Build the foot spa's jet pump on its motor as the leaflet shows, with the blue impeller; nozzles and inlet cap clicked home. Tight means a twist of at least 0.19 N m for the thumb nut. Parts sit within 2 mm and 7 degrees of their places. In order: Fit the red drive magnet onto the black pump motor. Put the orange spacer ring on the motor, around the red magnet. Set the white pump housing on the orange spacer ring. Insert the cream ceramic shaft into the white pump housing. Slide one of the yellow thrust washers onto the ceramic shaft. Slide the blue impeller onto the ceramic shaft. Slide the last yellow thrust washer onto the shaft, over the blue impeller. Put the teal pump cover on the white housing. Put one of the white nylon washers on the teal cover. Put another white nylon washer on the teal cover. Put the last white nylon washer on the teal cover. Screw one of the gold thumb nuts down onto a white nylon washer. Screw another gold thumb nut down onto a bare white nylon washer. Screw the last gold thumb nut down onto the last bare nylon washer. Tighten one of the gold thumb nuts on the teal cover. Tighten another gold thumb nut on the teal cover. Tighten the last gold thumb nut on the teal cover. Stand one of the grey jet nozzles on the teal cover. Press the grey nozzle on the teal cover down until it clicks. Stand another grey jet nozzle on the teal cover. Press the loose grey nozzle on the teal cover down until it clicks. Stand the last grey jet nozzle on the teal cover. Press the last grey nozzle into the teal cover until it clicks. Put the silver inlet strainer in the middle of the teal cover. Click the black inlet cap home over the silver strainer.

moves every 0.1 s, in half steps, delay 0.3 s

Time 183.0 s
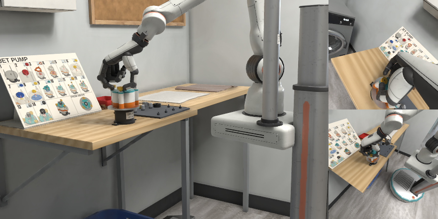C510 R457546612498600501401498515014t524540655i525591657m508561605r486558593l470556584e585441631

R508500530
R508500530i499496498
R490500522i500495498
R471500511i500494498
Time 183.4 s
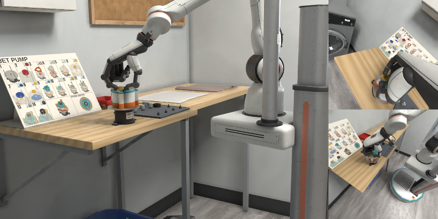C510 R461546614498600501401498515013t525543655i525594658m508561605r486558593l470556584e589440632

R477500493i500497499
R491498481i500499500
R497496474i500501500
R496498471t503503499
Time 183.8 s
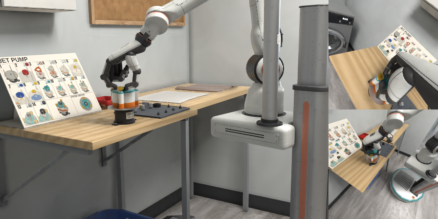C510 R458546617499600500401499515013t524542655i525590656m508561605r486558593l470556584e585441631

R514498480t503505499
R535498492t502505499
R529498509t500502500
R511498523t500499500
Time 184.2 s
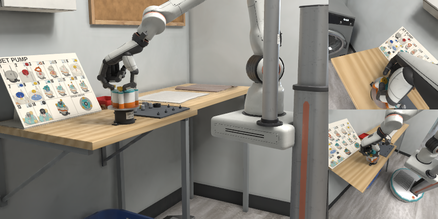C510 R457546612498600501401498515014t524541655i525591656m508561605r486558593l470556584e585441631

R506500529t499499500i500497499
R508500530i500495499
R490500522
R470500512i500494498
